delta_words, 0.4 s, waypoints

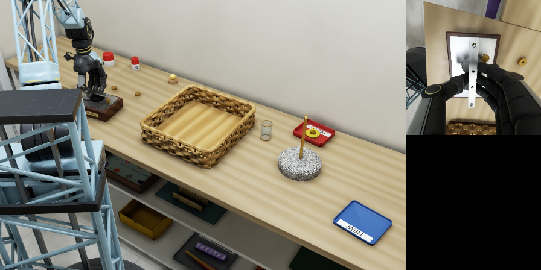R -482 987 1636, 2 100 3, 45 -4 89, 13, tips 0 -21 175, 30 16 178, 0 16 178, -30 16 178. Base. Camera 1887, -1 60 80, 100 2 0

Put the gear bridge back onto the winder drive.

R down 1 open 3t500499500i500501500m500502500r500501500 B500500500
